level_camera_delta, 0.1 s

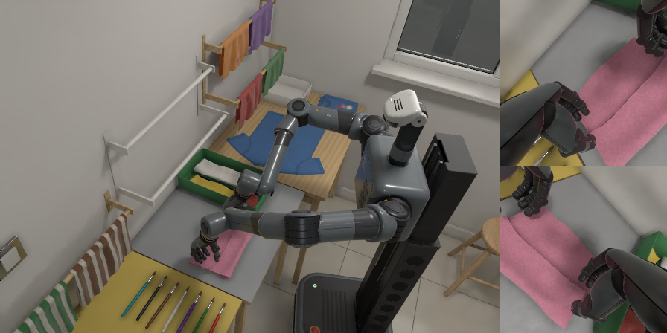R 38 1282 1043, 37 92 -10, -89 38 25, 34, tips 16 22 124, 26 72 124, 6 72 125, -15 72 121. L -59 1286 875, 33 92 -21, 78 -39 -50, 34, tips 16 -22 123, 26 -72 125, 6 -72 124, -15 -72 121. Base. Camera 1346, 5 68 73, 100 -7 0

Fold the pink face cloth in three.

R491501504501500503500t500500500i500500500m500500500r500500500 L493501503501500503501t500500500i500500500m500500500r500500500 B500500500
